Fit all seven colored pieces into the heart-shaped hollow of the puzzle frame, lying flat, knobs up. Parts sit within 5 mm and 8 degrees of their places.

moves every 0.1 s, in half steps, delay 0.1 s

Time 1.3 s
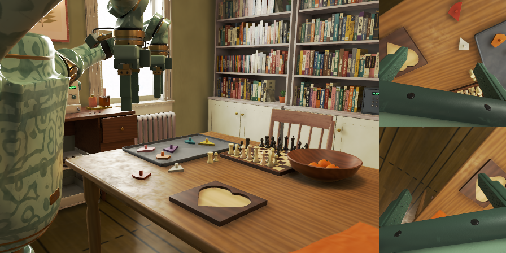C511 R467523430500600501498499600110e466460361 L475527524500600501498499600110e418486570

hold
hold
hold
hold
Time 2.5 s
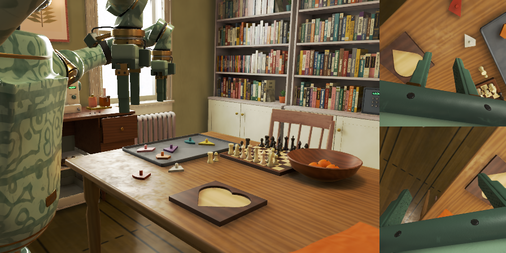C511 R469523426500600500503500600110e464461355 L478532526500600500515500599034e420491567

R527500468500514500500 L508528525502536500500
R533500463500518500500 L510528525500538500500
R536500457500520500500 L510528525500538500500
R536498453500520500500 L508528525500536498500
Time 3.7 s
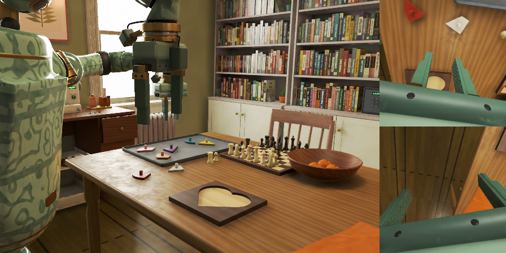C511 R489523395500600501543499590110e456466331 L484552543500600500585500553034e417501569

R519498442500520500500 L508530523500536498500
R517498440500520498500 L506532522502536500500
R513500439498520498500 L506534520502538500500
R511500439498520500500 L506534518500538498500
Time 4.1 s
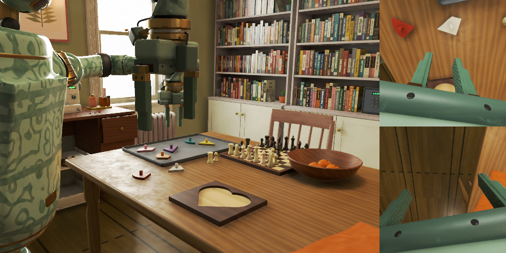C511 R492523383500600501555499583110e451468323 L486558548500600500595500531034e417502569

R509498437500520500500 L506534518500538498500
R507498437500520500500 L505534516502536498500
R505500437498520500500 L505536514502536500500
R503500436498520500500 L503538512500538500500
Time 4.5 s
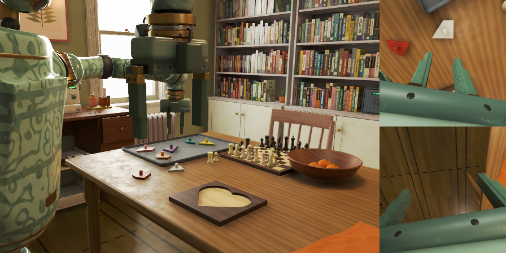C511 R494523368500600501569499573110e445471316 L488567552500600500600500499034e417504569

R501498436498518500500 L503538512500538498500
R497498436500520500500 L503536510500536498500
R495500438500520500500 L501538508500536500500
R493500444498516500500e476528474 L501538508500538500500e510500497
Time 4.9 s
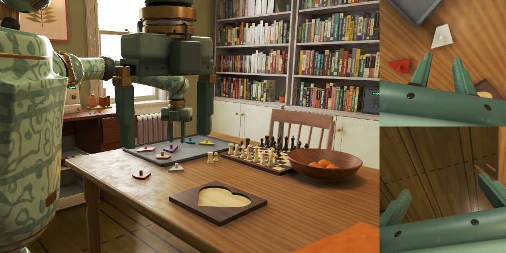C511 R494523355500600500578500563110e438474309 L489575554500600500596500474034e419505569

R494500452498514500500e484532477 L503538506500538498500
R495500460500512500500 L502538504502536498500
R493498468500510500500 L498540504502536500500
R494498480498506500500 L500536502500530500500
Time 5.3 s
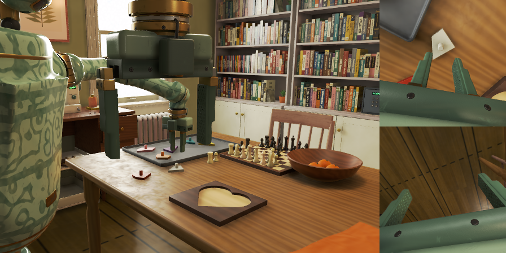C511 R492523343500600501585499553110e433480304 L489585556500600500583500444034e421506568

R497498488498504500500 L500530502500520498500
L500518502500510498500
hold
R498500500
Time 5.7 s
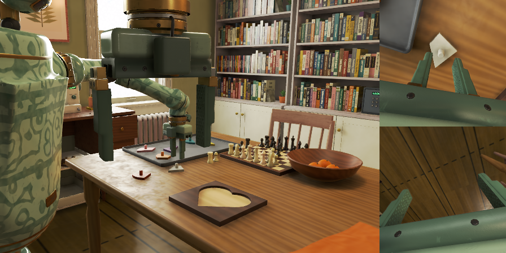C511 R492523341500600500586500550110e431481303 L489590556500600500575500434034e423507568

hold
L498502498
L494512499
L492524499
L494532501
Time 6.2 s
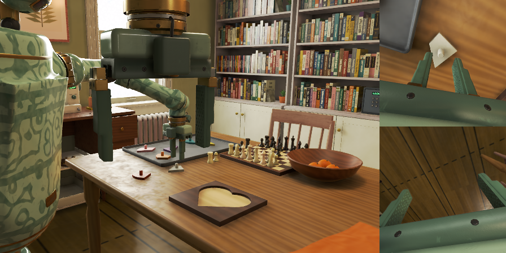C511 R492523341500600500586500550110e431481303 L489592556500600500575500434034e423507568

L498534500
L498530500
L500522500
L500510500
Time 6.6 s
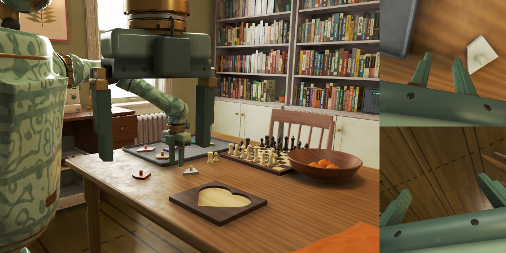C511 R492523341500600500586500551110e431481303 L488598556500600500575500434034e425509567

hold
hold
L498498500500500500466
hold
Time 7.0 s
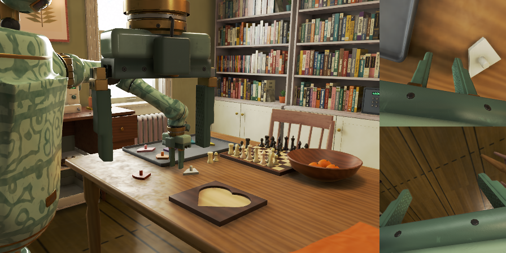C511 R492523341500600500586500551110e431481303 L488600556500600500575500434034e426509567

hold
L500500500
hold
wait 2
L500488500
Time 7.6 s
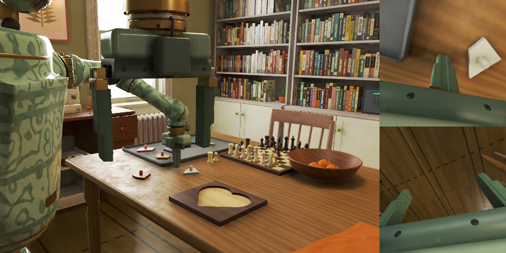C511 R492523341500600500586500551110e431481303 L488600556500600500575500434000e426509567

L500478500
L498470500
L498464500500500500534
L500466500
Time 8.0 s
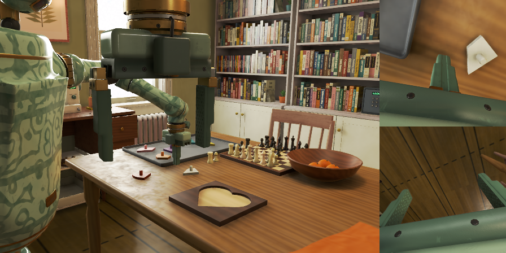C511 R492523341500600500586500551110e431481303 L488596556500600500575500434000e424509567

L500474498
L500486498
hold
hold
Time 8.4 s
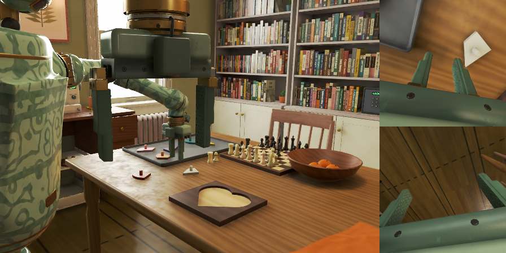C511 R492523341500600500586500551110e431481303 L488591556500600500575500434034e422508568

hold
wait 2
L515502493
L535504483
L552508473
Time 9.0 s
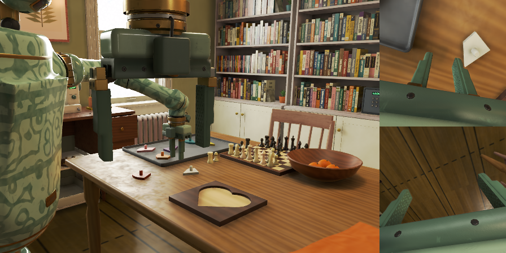C511 R492523341500600500586500551110e431481303 L489591555500600500575500434034e424508568

L562512469e572494474
L548522476
L527532486
L510534495
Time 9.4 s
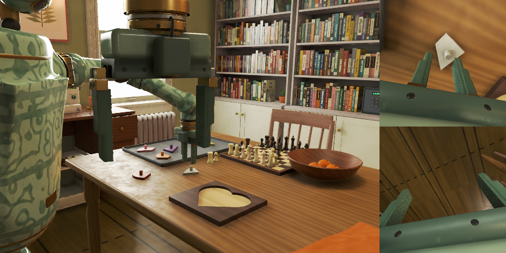C511 R492523341500600500586500551110e431481303 L501594549500600500575500434034e437507562

L502526500
L498514500
hold
hold
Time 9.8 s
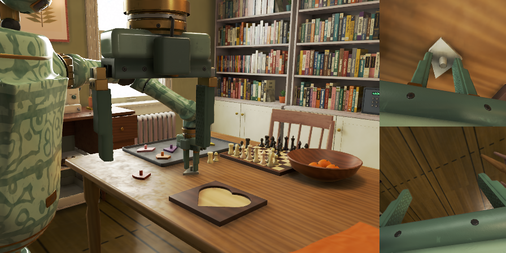C511 R492523341500600500586500551110e431481303 L502600548500600500575500434034e440510561

L500498500500500500466
hold
hold
hold
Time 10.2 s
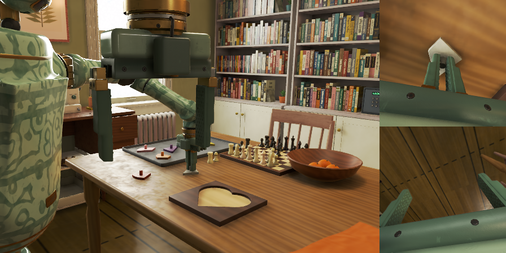C511 R492523341500600500586500551110e431481303 L502600548500600500575500434010e440510561

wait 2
L498488500
L498476500
L500458496500496500500
L501448492500492500500
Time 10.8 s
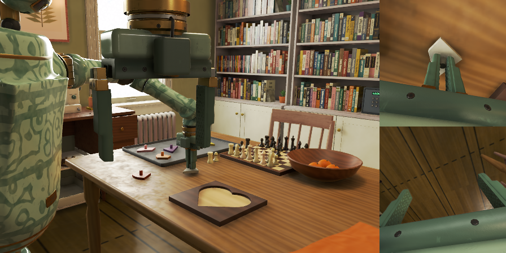C511 R492523341500600500586500551110e431481303 L502598548500600500575500434010e439509561

L501452488500480502500
L502464482500468502500
L504474476500464500500
L504478474500464500500
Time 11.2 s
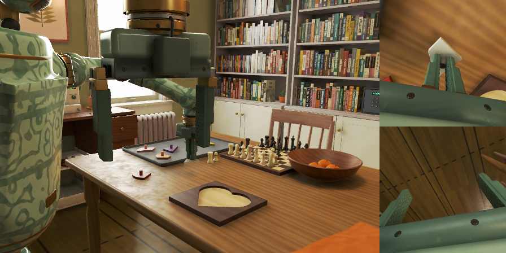C511 R492523341500600500586500551110e431481303 L503588545500600500584500446010e438505562

L503482470498464500500
L505486467498464500500e517482490
L505490467500464500500e517486490
L505492467500464502500e515490491
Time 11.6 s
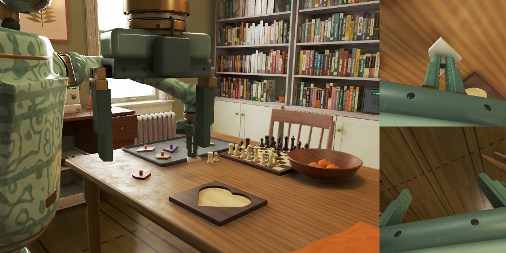C511 R492523341500600500586500551110e431481303 L503585540500600500595500468010e440502561

L503496466500464502500e515492491
L505496465500464500500
L505498465500464500500e517504490
L505498465500462500500e515504491
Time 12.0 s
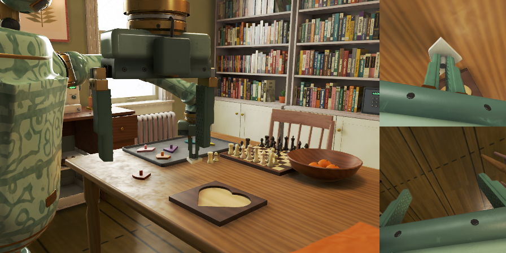C511 R492523341500600500586500551110e431481303 L505583531500600500600500499010e443501559

L505498465500462500500
L505498465498464500500
L505500465498464500500
L505498465500464500500
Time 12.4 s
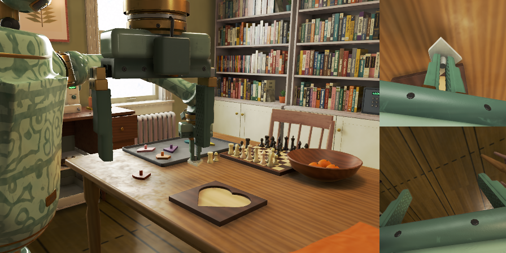C511 R492523341500600500586500551110e431481303 L506583525500600500597500524010e447500556

L505498465500464500500
L505498465500464500500
L505500465500464500500
L505500465500464500500
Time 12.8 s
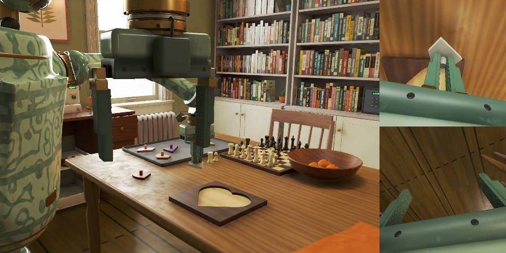C511 R492523341500600500586500551110e431481303 L507583516500600500585500553010e451499553

L505498465500464500500
L505498465500462500500e519504484
L505498465500462500500
L505500465498464500500
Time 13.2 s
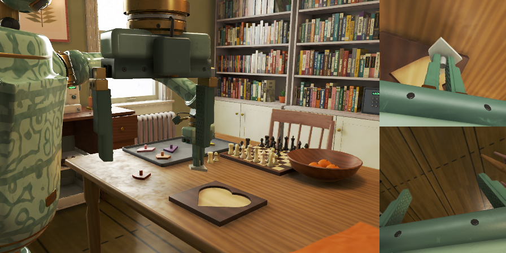C511 R492523341500600500586500551110e431481303 L508583508500600500567500575010e456498549

L505498465498464500500
L503498466500464500500
L505498465500464500500
L505500465500464500500
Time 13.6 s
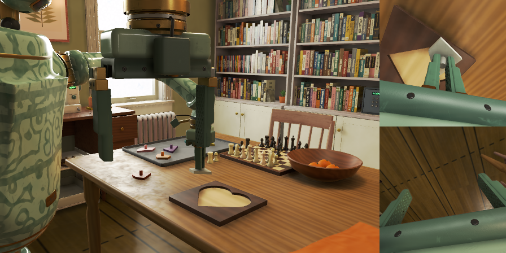C511 R492523341500600500586500551110e431481303 L509583500500600500543500590010e460497544

L505500465500464500500
L505500465500464500500
L505500465500464500500e518504478
L505500465500462500500e516508481
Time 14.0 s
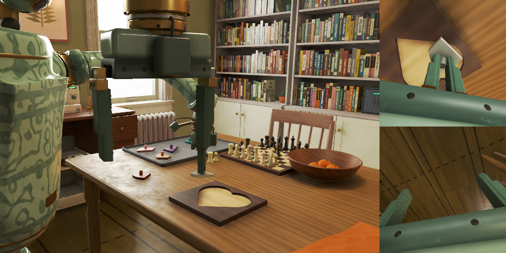C511 R492523341500600500586500551110e431481303 L510583492500600500517500599010e464496538

L505502467500462500500e518500474
L505502465500464500500
L505504465500464500500
L505508467500464500500
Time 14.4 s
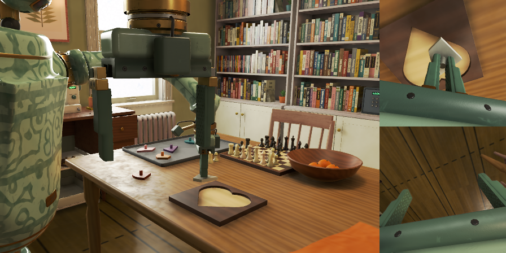C511 R492523341500600500586500551110e431481303 L511584485500600500488500599010e468496533

L505510467500464500500
L505510467498466498500
L504514472498472498500
L502516478500480500500
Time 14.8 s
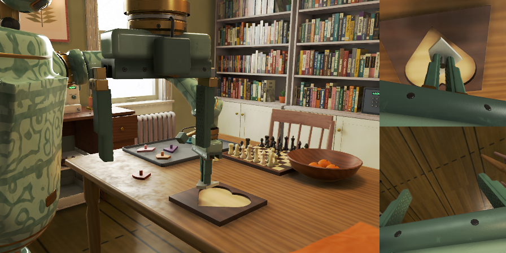C511 R492523341500600500586500551110e431481303 L513586477500600500461500592010e472496526

L503510488500490500500
hold
L498500500500500500500
hold
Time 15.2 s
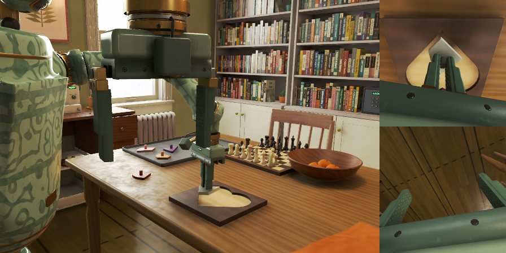C511 R492523341500600500586500551110e431481303 L513588474500600500453500588010e473497523

hold
L498510500e500514504
L498522502e501528506
L500526502e500528504
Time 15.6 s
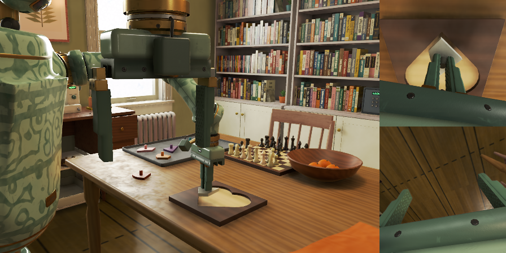C511 R492523341500600500586500551110e431481303 L513590474500600500453500588010e473498523

L500524500e502522500
L498520500
L500518500
L500514500
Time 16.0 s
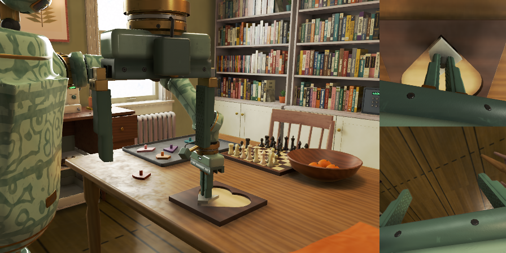C511 R492523341500600500586500550110e431481303 L513596474500600500453500588010e474503523

L496512500
L496508498
L498504498
L498502500
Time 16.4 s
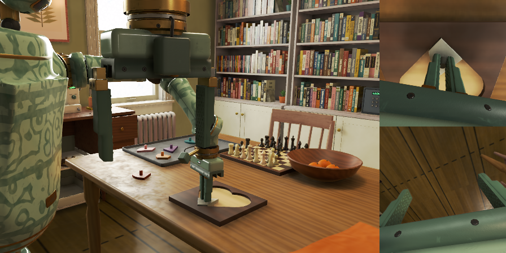C511 R492523341500600500586500551110e431481303 L513598474500600500453500588010e474505523

L498500500500500500514
hold
hold
hold
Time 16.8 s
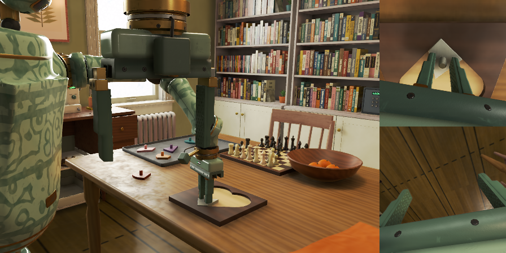C511 R492523341500600500586500551110e431481303 L512598474500600500453500588024e474505523

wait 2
L500490500
L498476502
L493458511500498500500
L484446521500494500500
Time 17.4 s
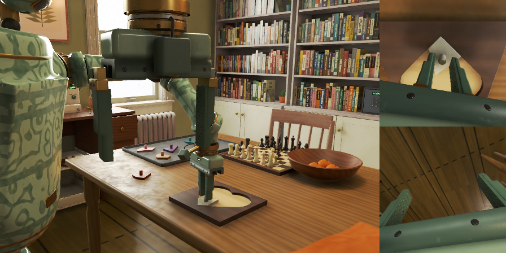C511 R492523341500600500586500551110e431481303 L512595475500600500453500588024e474504524

L468450547500490500500
L452464570500488500510
L441482581500486502500e439492583
L437494584500486502500e433508582
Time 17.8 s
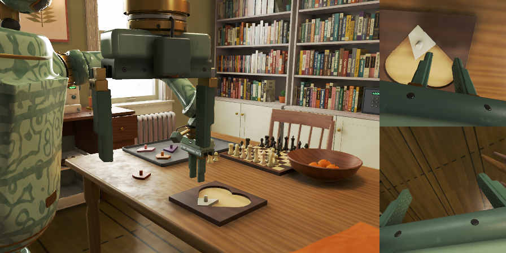C511 R492523341500600500586500551110e431481303 L505585487501600500446501584034e467496535

L435500580500486502500e425518581
L432500578500484502500e418522575
L428500578502484500500e410522570
L426502575502486500500e403530562
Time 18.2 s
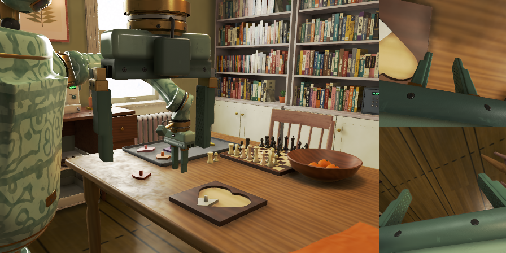C511 R492523341500600500586500551110e431481303 L491585505500600499437500577034e450499553

L424502571500486502500
L422500571500484502500
L419502567500486502500
L419508563500486502500
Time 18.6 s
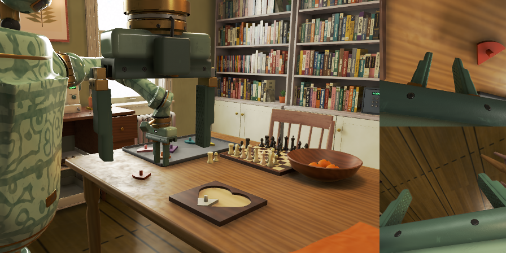C511 R492523341500600500586500551110e431481303 L475585521500600500428500570034e428505566

L423514557500486500500
L428518548502488500500
L449522534502492502500
L470522521500494502500
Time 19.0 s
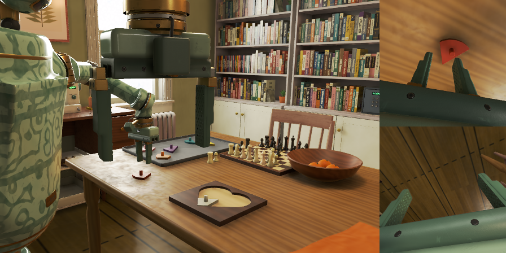C511 R492523341500600500586500551110e431481303 L459588533500600500422500563034e403510571

L487514509
hold
L498498500
hold
L500502500
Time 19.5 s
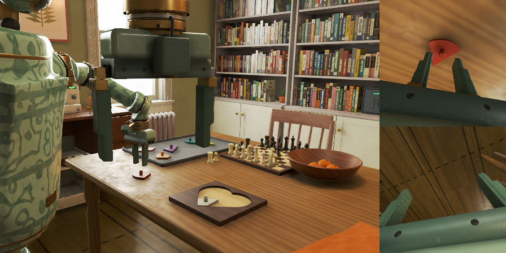C511 R492523341500600500586500551110e431481303 L456591535500600500421500561034e398511571

L500512502
L500522502
L502530502
L500532500
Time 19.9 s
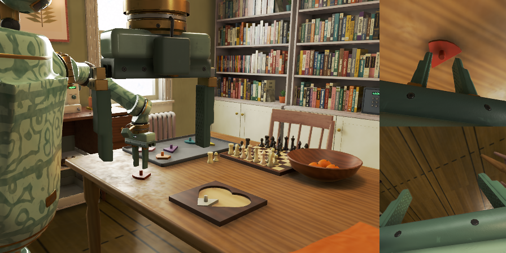C511 R492523341500600500586500551110e431481303 L456593535499600500421500561034e399511571

L500526500
L500518500
L498510500
hold
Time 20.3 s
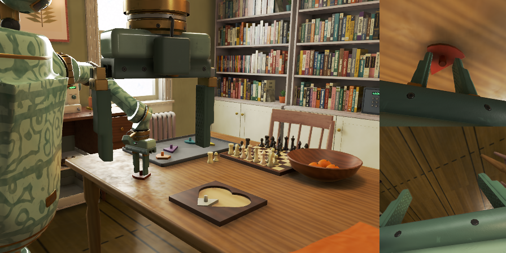C511 R492523341500600500586500551110e431481303 L457600535499600500421500561034e403511571

hold
L500498500500500500466
hold
hold
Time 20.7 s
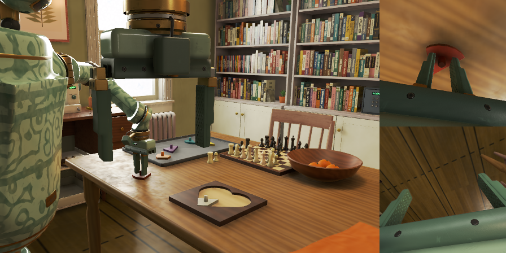C511 R492523341500600500586500551110e431481303 L456600535499600500421500561012e403511571

L500500500
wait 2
L500488500
L500474498
L502458496500504500500
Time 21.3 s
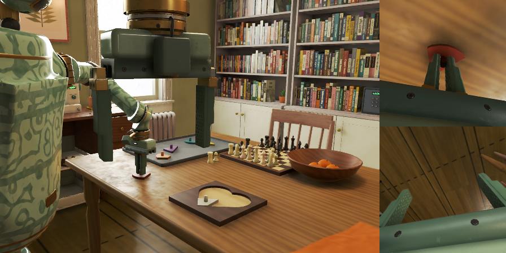C511 R492523341500600500586500551110e431481303 L457599535500600500421500561010e403511571

L508448495500510500500
L515452493500522500500
L523464488500532500500
L529474485502536500500
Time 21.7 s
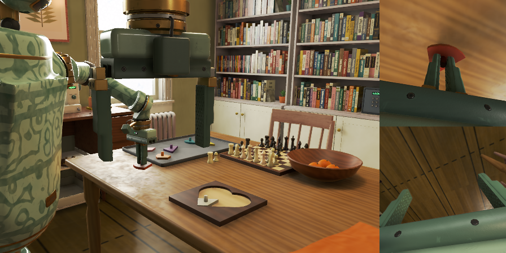C511 R492523341500600500586500551110e431481303 L458589534500600500427500568010e400510571

L531480483500538500500
L535484483500538500500
L535490481500538500500
L537494481500538498500
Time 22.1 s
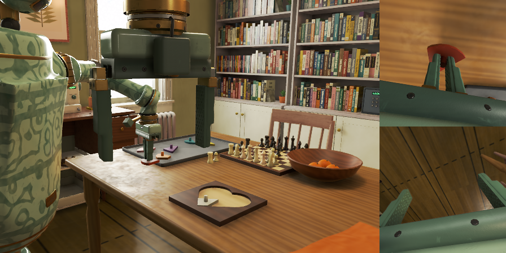C511 R492523341500600500586500551110e431481303 L465584530499600500449500586010e409509570

L537496481500536498500
L537498481500536500500
L537498481500536500500
L537498481500536498500
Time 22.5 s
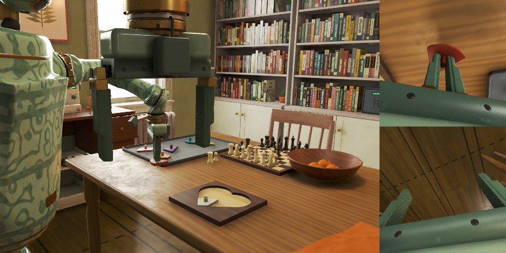C511 R492523341500600500586500551110e431481303 L473584526499600500475500597010e419507569

L535498481500538498500
L535500481500538500500
L537500481500536500500
L538498481500536500500
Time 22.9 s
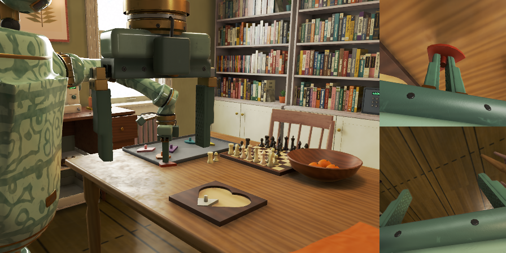C511 R492523341500600500586500551110e431481303 L481584521500600500504500600010e429506566

L537498481500538498500
L537498481500538498500
L537498481500536498500
L537500481500536500500
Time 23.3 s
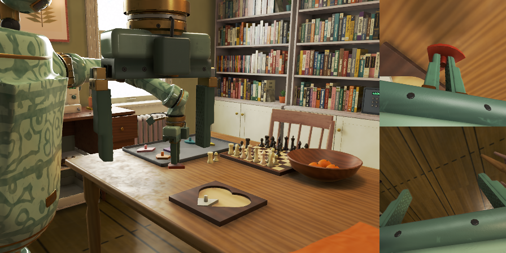C511 R492523341500600500586500551110e431481303 L490583517500600500532500595010e438506562

L537500481500536500500
L537498483500538498500
L537498483500538498500
L537500481500536500500
